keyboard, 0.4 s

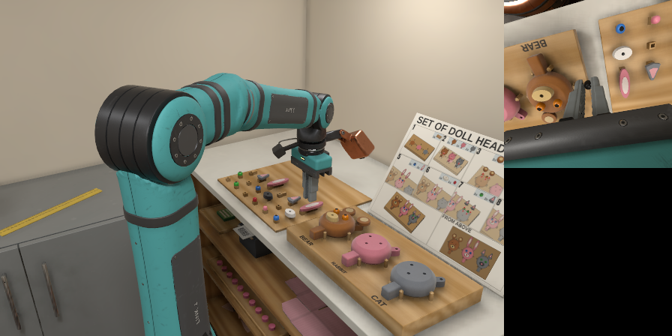R 129 558 1052, -1 100 0, -48 0 88, 11. Base. Camera 666, -1 41 91, 100 3 0

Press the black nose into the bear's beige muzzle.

> d34 r11 s52 x3
